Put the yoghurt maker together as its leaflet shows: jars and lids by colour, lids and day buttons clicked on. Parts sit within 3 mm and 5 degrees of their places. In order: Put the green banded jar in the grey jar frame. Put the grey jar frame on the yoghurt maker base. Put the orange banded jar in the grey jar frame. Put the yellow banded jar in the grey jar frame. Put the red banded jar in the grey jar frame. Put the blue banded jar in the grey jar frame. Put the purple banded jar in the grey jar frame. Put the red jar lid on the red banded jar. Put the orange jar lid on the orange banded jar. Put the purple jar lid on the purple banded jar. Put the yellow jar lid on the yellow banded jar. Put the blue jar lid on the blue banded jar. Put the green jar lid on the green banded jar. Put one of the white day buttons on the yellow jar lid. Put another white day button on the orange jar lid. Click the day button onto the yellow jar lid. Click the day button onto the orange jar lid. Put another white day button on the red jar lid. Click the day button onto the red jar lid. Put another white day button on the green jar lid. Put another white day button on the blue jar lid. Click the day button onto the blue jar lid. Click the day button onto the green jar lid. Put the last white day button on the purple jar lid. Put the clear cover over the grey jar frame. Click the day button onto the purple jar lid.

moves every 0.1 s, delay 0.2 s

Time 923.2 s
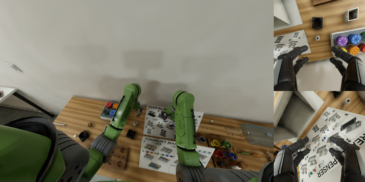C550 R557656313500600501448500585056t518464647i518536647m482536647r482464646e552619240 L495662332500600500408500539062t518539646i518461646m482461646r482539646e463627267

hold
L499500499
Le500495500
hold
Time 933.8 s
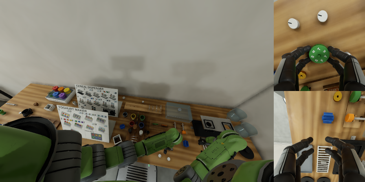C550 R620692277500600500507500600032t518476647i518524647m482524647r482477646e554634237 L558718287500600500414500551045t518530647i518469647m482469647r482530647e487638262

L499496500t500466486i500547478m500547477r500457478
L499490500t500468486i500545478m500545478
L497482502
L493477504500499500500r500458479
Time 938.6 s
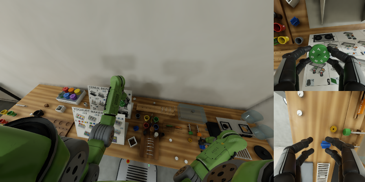C550 R620692277500600500507500600032t518476647i518524647m482524647r482477646e554634237 L470667354500600500404500527039t519526646i518472646m482472646r482527646e458623280

Li502544479m502544478r502458479 B498564500
Li502544478m502544478r502458479 B498561500
Li502544478m502544478r502458479 B498556500
Li502544479m502544478r502458479 B498549500
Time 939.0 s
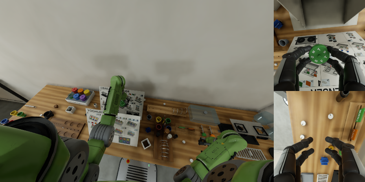C550 R621692277500600500507500600032t518476647i518524647m482524647r482477646e555634237 L471667354500600500404500527039t519526646i518472646m482472646r482527646e459623280

R502501498500500500500 Li502544479m502544478r502458479 B499541500
L503499498i502544479m502544478r502458479 B499531500
Li502544478m502544478r502458479 B499521500
R503501499 Li502544478m502544478r502458479 B499511500
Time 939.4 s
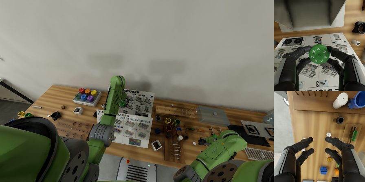C550 R621692277500600500507500600032t518476647i518524647m482524647r482477646e556634237 L471667354500600500404500527039t519526646i518472646m482472646r482527646e461623280

Li502544479m502544478r502458479
Li502544479m502544478r502458479
Li502544479m502544478r502458479
Li502544479m502544478r502458479
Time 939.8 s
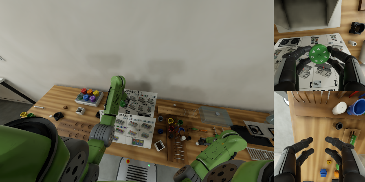C550 R621692277500600500507500600032t518476647i518524647m482524647r482477646e555634237 L471667354500600500404500527039t519526646i518472646m482472646r482527646e460623280

Li502544479m502544478r502458479
Li502544479m502544478r502458479
Li503544479m502544478r503458479
Li503544479m503544478r503458479
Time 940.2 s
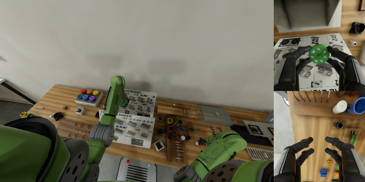C550 R620692277500600500507500600032t518476647i518524647m482524647r482477646e555634237 L470667354500600500404500527039t519526646i518472646m482472646r482527646e459623280

Li503544479m503544478r503458479
Li503544479m503544478r503458479
R501500497 Li503544479m503544478r503458479
R504501492500502500500 Li503544479m503544478r503458479
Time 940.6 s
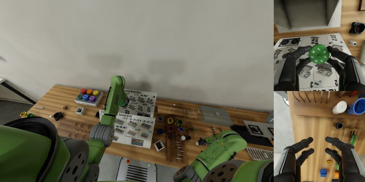C550 R620692277500600500507500600032t518476647i518524647m482524647r482477646e554634237 L470667354500600500404500527039t519526646i518472646m482472646r482527646e458623280

R509502484500503500500 Li503544479m503544478r503458479
R515501475500505500500 Li503544479m503544478r503458479
R521502468500507500500 Li503544479m503544478r503458479
R524512466500508500500 Li503544479m503544478r503458479
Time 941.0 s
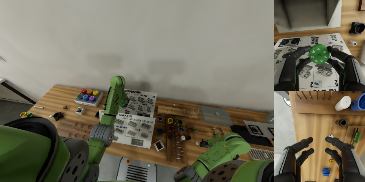C550 R624693271500600500512500599032t518476647i518524647m482524647r482477646e555634237 L470667354500600500404500527039t519526646i518472646m482472646r482527646e459623280

R522521469499507500500 Li503544479m503544478r503458479
R513517480499505499500 Li503544479m503544478r503458479
R505508491 Li503544479m503544478r503458479
R502507495500502499500 Li503544479m503544478r503458479
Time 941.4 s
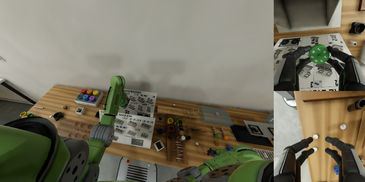C550 R632699259499600500521500598032t518476647i518524647m482524647r482477646e559636237 L470667354500600500404500527039t519526646i518472646m482472646r482527646e458623280

R503511494500503500500 Li503544479m503544478r503458479
R504521492500504500500 Li503544479m503544478r503458479
R504526491500505499500 Li503544479m503544478r503458479
R503519494 Li503544479m503544478r503458479
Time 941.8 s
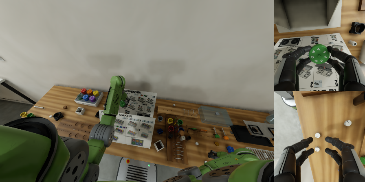C550 R634704257499600500525500597032t518476647i518524647m482524647r482477646e560637237 L470667354500600500404500527039t519526646i518472646m482472646r482527646e459623280

Li503544479m503544478r503458479
Li503544479m503544478r503458479
Lt499470488i503544479m503544478r503458479
R499499499500500500500 Li503544479m503544478r503458479
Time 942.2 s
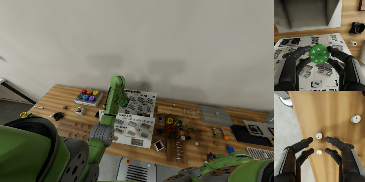C550 R635710256500600500528500596032t518476647i518524647m482524647r482477646e560639237 L470667354500600500404500527039t519526646i518472646m482472646r482527646e458623280

R499499499 Li503544479m503544478r503458479
Li503544479m503544478r503458479
Li503544479m503544478r503458479
Li503544479m503544478r503458479
Li503544479m503544478r503458479
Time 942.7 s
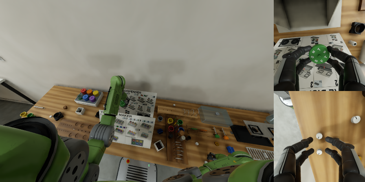C550 R635709255500600500528500596032t518476647i518524647m482524647r482476646e560639237 L470667354500600500404500527039t519526646i518472646m482472646r482527646e459623280

R500501500 Li503544479m503544478r503458479
R500506500 Li503544479m503544478r503458479
R501510499 Li503544479m503544478r503458479
R500511499 Li503544479m503544478r503458479
R500509499 Li504544479m503544478r503458479
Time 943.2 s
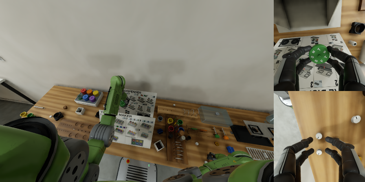C550 R635710256500600500528500596032t518476647i518524647m482524647r482477646e561639237 L470667354500600500404500527039t519526646i518472646m482472646r482527646e459623280

R499510499 Li504544479m504544478r504458479
R499511499 Li504544479m504544478r504458479
R500510499 Li504544479m504544478r504458479
R500507499 Li504544479m504544478r504458479
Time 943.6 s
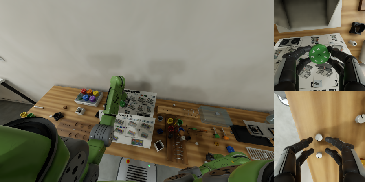C550 R635715256500600500528500596032t518476647i518524647m482524647r482477646e561640237 L470667354500600500404500527039t519526646i518472646m482472646r482527646e458623280

Li504544479m504544478r504458479
R499501499 Li504544479m504544478r504458479
Li504544479m504544478r504458479
Li504544479m504544478r504458479
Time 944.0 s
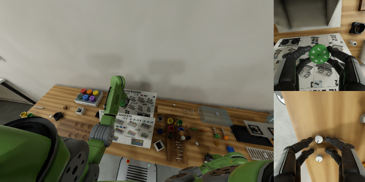C550 R636718255500600500528500596032t518476647i518524647m482524647r482476646e562641238 L470667354500600500404500527039t519526646i518472646m482472646r482527646e459623280

Li504544479m504544478r504458479
Rr500499500 Li504544479m504544478r504458479
Li504544479m504544478r504458479
Li504544479m504544478r504458479
Li504544479m504544478r504458479
Lt498470488i504544479m504544478r504458479
Rt500504500i500497500m500497500r500502500 L498499498i504544479m504544478r504458479
R498500499t500505500i500495500m500495500r500508500 L493499494i504544479m504544478r504458479
Rt500505500r500510500 L487500489500499500500i504544479m504544478r504458479
R498500499t500505500i500495500m500495500r500504500 L478500482500498500500i504544479m504544478r504458479
Rt500505500i500495500m500495500r500504500 L474499479500498500500i504544479m504544478r504458479
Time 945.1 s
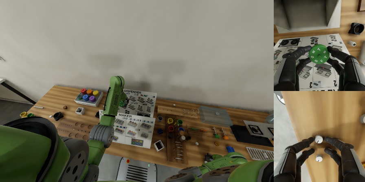C550 R635718255500600500528500596024t518480647i518520647m482520647r482482646e562641237 L468667352500600500404500527039t518527646i518472646m482472646r482527646e458624277

Rt500505500i500495500m500495500 L482499485i504544479m504544478r504458479
Rt500502499i500497499m500498499r500503499 L493500494499499500500i504544479m504544478r504458479
Rt500504498i500492497m500494498r500507498 Li504544479m504544478r504458479
Rt500506497i500489496m500493497r500509497 Li504544479m504544478r504458479
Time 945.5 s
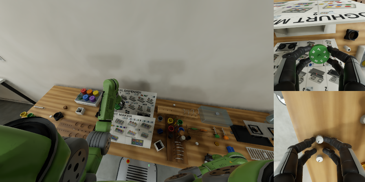C550 R635718256500600500528500596019t518484647i518518647m482515646r482485646e562641238 L461667347500600500403500525039t518527646i518472646m482472646r482527646e456624272

Li504544479m504544478r504458479
R500498499t500508498i500490497m500495498r500505498 Li504544479m504544478r504458479
R499494499 Li504544479m504544478r504458479
R499488499500499500500 Li504544479m504544478r504458479
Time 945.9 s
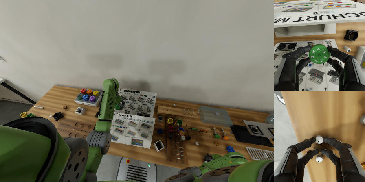C550 R635718255500600500528500596017t518484646i518517646m482509644r482493644e562641237 L461667346500600500403500524039t518527646i518472646m482472646r482527646e455624272

R500480500500497500500 Li504544479m504544478r504458479
R500472500500495500500 Li504544479m504544478r504458479
R499463502500492500500 Li504544479m504544478r504458479
R499455504500489500500 Li504544479m504544478r504458479
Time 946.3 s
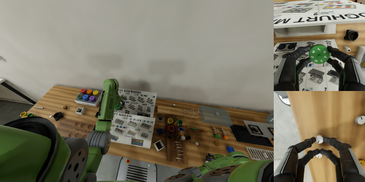C550 R635711256500600500524500597017t518484647i518517647m482508643r482494643e561639237 L461667347500600500403500524039t518527646i518472646m482472646r482527646e455624272

R499448508500487500500 Li504544479m504544478r504458479
R498445512499487500500 Li504544479m504544478r504458479
R497445519499486501500 Li504544479m504544478r504458479
R496448525500486501500 Li504544479m504544478r504458479
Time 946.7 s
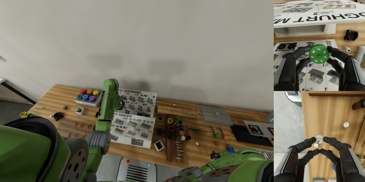C550 R635690259501600500507500600017t518484647i518517647m482508643r482494643e560634238 L461667346500600500403500524039t518527646i518472646m482472646r482527646e456624272

R495453533500486501500 Li504544479m504544478r504458479
R493458540500486501500 Li504544479m504544478r504458479
R492465546500486501500 Li504544479m504544478r504458479
R491471550501486501500 Li504544479m504544478r504458479
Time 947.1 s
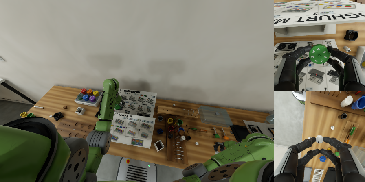C550 R633671272501600499487501599017t518484647i518517647m482508643r482494643e564626241 L461667347500600500403500524039t518527646i518472646m482472646r482527646e456624272

R488475551501486501500 Li504544479m504544478r504458479
R485477552501486500500 Li504544479m504544478r504458479
R480480550500486500500 Li504544479m504544478r504458479
R474481548500486500500e502482519 Li504544479m504544478r504458479e500501500
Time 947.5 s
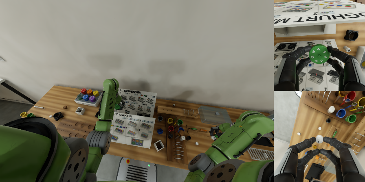C550 R628660294500600500468501595017t518484647i518517647m482508643r482494643e569620249 L461667346500600500403500524039t518527646i518472646m482472646r482527646e455624272

R468483545501486500500 Li504544479m504544478r504458479
R464484542501486500500 Li504544479m504544478r504458479
R460486539501486501500 Li504543479m504544478r504458479
R458484538501486501500 Li504543479m504544478r504458479
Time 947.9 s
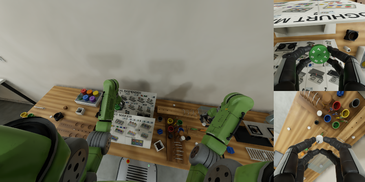C550 R617655311501600499452501587017t518484647i518517647m482508643r482494643e569615254 L461668346500600500403500524039t518527646i518472646m482472646r482527646e455625272

R456483535501486501500 Li504544479m504544478r504458479
R457484530501487500500 Li504544479m504544478r504458479
R468487521501490500500 Li504544479m504544478r504458479
R477490513501493501500 Li504543479m504544478r504458479
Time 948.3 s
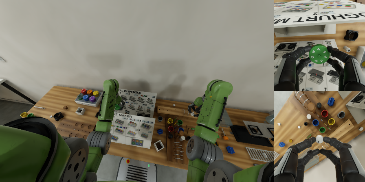C550 R598648328501600499433501574017t518484647i518517647m482508643r482494643e565610262 L461668346500600500403500524039t518527646i518472646m482472646r482527646e455625272

R477489512501493501500 Li504543479m504544478r504458479
R474488513500493501500 Li504543479m504544478r504458479
R481492508500495501500 Li504544479m504544478r504458479
Li504543479m504544478r504458479
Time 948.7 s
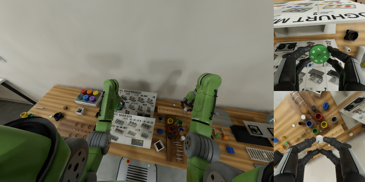C550 R587643334500600500426500567017t518484647i518517647m482508643r482494643e563607266 L461668346500600500403500524039t518527646i518472646m482472646r482527646e455625272

R499499499 Li504543479m504544478r504458479
Li504543479m504544478r504458479
Li504543479m504544478r504458479
Li504543479m504544478r504458479 B501505500
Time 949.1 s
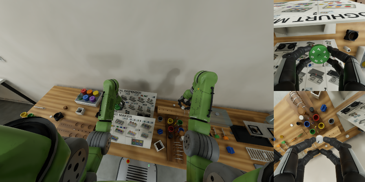C550 R586643335500600500425500566017t518484647i518517647m482508643r482494643e562606266 L461668346500600500403500524039t518527646i518472646m482472646r482527646e456625272

Li504543479m504544478r504458479 B503512500
Li504543479m504544478r504458479 B506521500
R495499501500500499500 Li504543479m504544478r504458479 B508528500
Li504543479m504544478r504458479 B511536500
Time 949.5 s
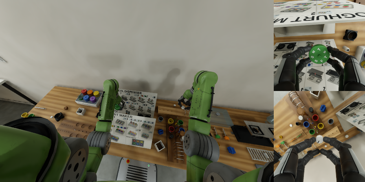C550 R585643335499600500425499566017t518484647i518517647m482508643r482494643e561606266 L460667347499600500403500524039t518527646i518472646m482472646r482527646e455625272

Li504543479m504544478r504458479 B513543500
Li504543479m504544478r504458479 B514550500
Li504543479m504544478r504458479 B515555500
Li504543479m504544478r504458479 B517559499
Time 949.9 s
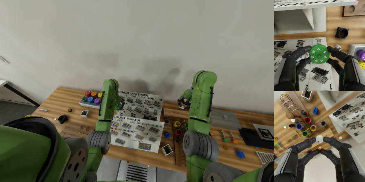C550 R585643335500600500425500566017t518484647i518517647m482508643r482494643e561606266 L460668346500600500403500524039t518527646i518472646m482472646r482527646e455625272

Li504543479m504544478r504458479 B518562499
Li504543479m504544478r504458479 B518565500
Li504543479m504544477r504458478 B519568500
Li504543479m504544477r504458478 B520568500
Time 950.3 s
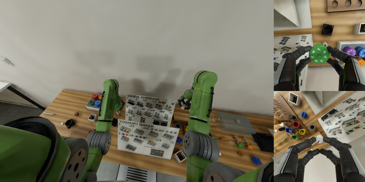C550 R585643335500600500425500566017t518484647i518517647m482508643r482494643e562606266 L461668346500600500403500524039t518527646i518472646m482472646r482527646e455625272

Li504543479m504544477r504458479 B519567500
Li504543479m504544477r504458479 B518566500
Li504543479m504544477r504458479 B518564499
Li504543479m504544477r504458479 B517559499
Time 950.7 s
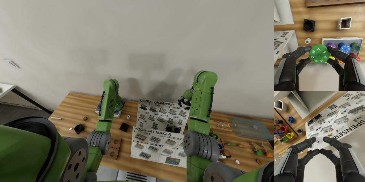C550 R586643335500600500425500566017t518484647i518517647m482508643r482494643e563606265 L461668346500600500403500524039t518527646i518472646m482472646r482527646e456625271

Li504543479m504544477r504458479 B516555500
Li504543479m504544477r504458479 B514550500
Li504543479m504544477r504458479 B513544500
Li505543479m504544477r504458479 B510536500
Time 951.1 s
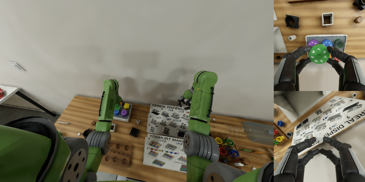C550 R586643335500600500425500566017t518484647i518517647m482508643r482494643e563606266 L461668346500600500403500524039t518527646i518472646m482472646r482527646e456625271

Li505543479m504544477r504458479 B508529500
Li505543479m504544477r504458479 B506522500
Li505543479m504544477r504458479 B504514500
Li505543479m504544477r505458479
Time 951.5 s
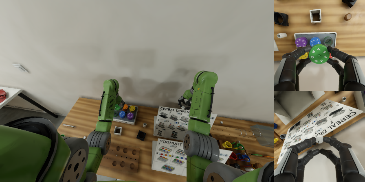C550 R586643334500600500425500566017t518484647i518517647m482508643r482494643e564606265 L462668346500600500403500524039t518527646i518472646m482472646r482527646e457625271

Li505543479m504544477r505458479
Li505543479m504544477r505458479
Li505543479m504544477r505458479
Li505543479m504544477r505458479
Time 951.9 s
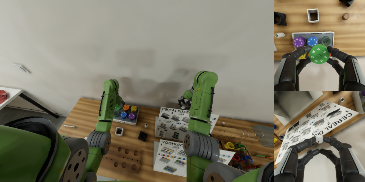C550 R586643335500600500425500566017t518484647i518517647m482508643r482494643e562606266 L461668346500600500403500524039t518527646i518472646m482472646r482527646e456625272

Li505543479m504544477r505458479
Li505543479m504544477r505458479
Li505543479m504544477r505458479
Li505543479m504544477r505458479
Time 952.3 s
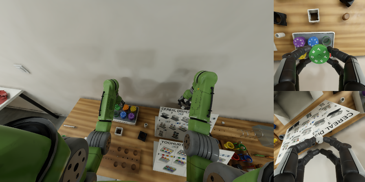C550 R586643335500600500425500566017t518484647i518517647m482508643r482494643e562606266 L461668346500600500403500524039t518527646i518472646m482472646r482527646e456625272

Li505543479m504544477r505458479
Li505543479m504544477r505458479
L497504498i505543479m505544477r505458479
L493511498500499500500i505543479m505544477r505458479
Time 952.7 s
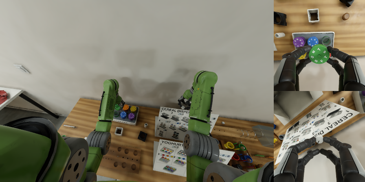C550 R586643335500600500425500566017t518484647i518517647m482508643r482494643e562606266 L461668346500600500403500524039t518527646i518472646m482472646r482527646e455625272

L488520497500498500500i505543479m505544477r505458479
L483527496501497500500i505543479m505544477r505458479
L485524495i505543479m505544477r505458479
L492513497i505543479m505544477r505458479
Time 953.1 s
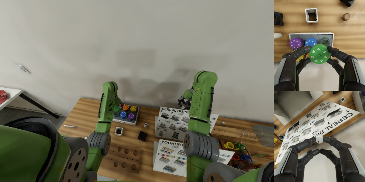C550 R586643335500600500425500566017t518484647i518517647m482508643r482494643e562606266 L456675345500600500402500522039t518527646i518472646m482472646r482527646e455629270

L496506498i505543479m505544477r505458479
L495508499500499500500i505543479m505544477r505458479
L492517499500498500500i505543479m505544477r505458479
L488524500500498500500i505543479m505544477r505458479
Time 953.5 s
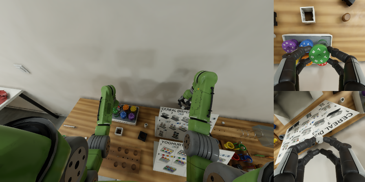C550 R586643335500600500425500566017t518484647i518517647m482508643r482494643e562606266 L453680345500600500402500521039t518527646i518472646m482472646r482527646e454632269

L489522500i505543479m505544477r505458479
L494510500501499500500i505543479m505544477r505458479
Li505543479m505544477r505458479
Li505543479m505544477r505458479
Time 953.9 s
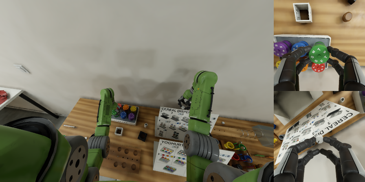C550 R586643335500600500425500566017t518484647i518517647m482508643r482494643e562606266 L450688345500600500402500519039t518527646i518472646m482472646r482527646e453635268

Li505543479m505544477r505458479
Li505543479m505544477r505458479
L500500499i505543479m505544477r505458479
Li505543479m505544477r505458479
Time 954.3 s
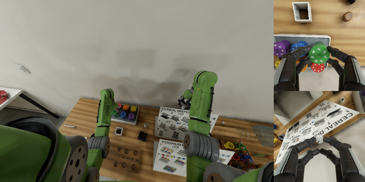C550 R586643335500600500425500566017t518484647i518517647m482508643r482494643e562606266 L450688345500600500402500518039t518527646i518472646m482472646r482527646e453635268

Li505543479m505544477r505458479
Li505543479m505544477r505458479
Li505543479m505544477r505458479
L501500502i505543479m505544477r505458479
L502502507499500500500i505543479m505544477r505458479
L502510508i505543479m505544477r505458479
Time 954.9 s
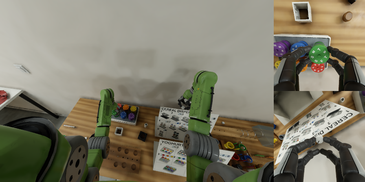C550 R586643335500600500425500566017t518484647i518517647m482508643r482494643e562606266 L450688345500600500402500518039t518527646i518472646m482472646r482527646e453635268

L501520504i505543479m505544477r505458479
L500522499i505543479m505544477r505458479
L500515498i505543479m505544477r505458479
L500510498i505543479m505544477r505458479
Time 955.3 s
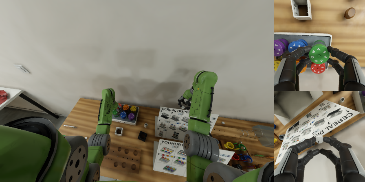C550 R586643335500600500425500566017t518484647i518517647m482508643r482494643e562606266 L451694348500600499402500518039t518527646i518472646m482472646r482527646e453636271

L500509499i505543479m505544477r505458479
L500509499i505543479m505544477r505458479
L499508499i505543479m505544477r505458479
L500509499i505543479m505544477r505458479
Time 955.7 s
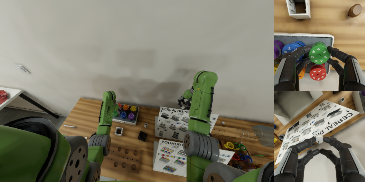C550 R586643335500600500425500566017t518484647i518517647m482508643r482494643e562606266 L451699348500600499402500518039t518527646i518472646m482472646r482527646e453637271

L499510499i505543479m505544477r505458479
L499510498t500469486m500543479
hold
L499507498
